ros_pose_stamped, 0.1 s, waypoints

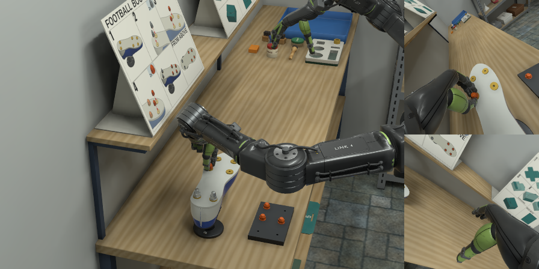R 469 -213 361, 0 0 -100, 100 0 0, 96, tips 15 -12 123, 21 106 124, 4 106 125, -13 107 122, -28 104 102. L 583 171 141, 0 0 -100, -17 99 0, 7, tips 13 -35 124, 23 -59 125, 5 -56 124, -10 -43 56, -22 -42 51. Base. Camera 21 1531 1074, 34 -80 -49, -92 -39 0
right_pose: {position: {x: 0.4690, y: -0.2133, z: 0.3608}, orientation: {x: -0.707, y: -0.707, z: 0.000, w: 0.001}}
right_gripper: {position: 0.0960}
right_thumb: {thumb_x: 0.0149, thumb_y: -0.0120, thumb_z: 0.1231}
right_index: {index_x: 0.0211, index_y: 0.1056, index_z: 0.1242}
right_middle: {middle_x: 0.0039, middle_y: 0.1063, middle_z: 0.1253}
right_ring: {ring_x: -0.0125, ring_y: 0.1067, ring_z: 0.1216}
right_little: {little_x: -0.0281, little_y: 0.1044, little_z: 0.1022}
left_pose: {position: {x: 0.5829, y: 0.1713, z: 0.1411}, orientation: {x: 0.084, y: -0.996, z: 0.001, w: 0.002}}
left_gripper: {position: 0.0075}
left_thumb: {thumb_x: 0.0126, thumb_y: -0.0349, thumb_z: 0.1236}
left_index: {index_x: 0.0230, index_y: -0.0589, index_z: 0.1253}
left_middle: {middle_x: 0.0055, middle_y: -0.0560, middle_z: 0.1242}
left_ring: {ring_x: -0.0098, ring_y: -0.0428, ring_z: 0.0559}
left_little: {little_x: -0.0217, little_y: -0.0416, little_z: 0.0505}
base: {forward: 0.0000, left: 0.0000, turn_left: 0.000}

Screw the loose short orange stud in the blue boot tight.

right_pose: {position: {x: 0.4687, y: -0.2125, z: 0.3610}, orientation: {x: -0.707, y: -0.707, z: 0.000, w: 0.000}}
left_pose: {position: {x: 0.5810, y: 0.1717, z: 0.1406}, orientation: {x: 0.208, y: -0.978, z: -0.004, w: 0.001}}
left_gripper: {position: 0.0108}
left_thumb: {thumb_x: 0.0125, thumb_y: -0.0324, thumb_z: 0.1236}
left_index: {index_x: 0.0231, index_y: -0.0619, index_z: 0.1252}
left_middle: {middle_x: 0.0055, middle_y: -0.0591, middle_z: 0.1242}
left_ring: {ring_x: -0.0099, ring_y: -0.0431, ring_z: 0.0557}
left_little: {little_x: -0.0213, little_y: -0.0416, little_z: 0.0505}
base: {forward: -0.0001, left: 0.0001, turn_left: 0.001}
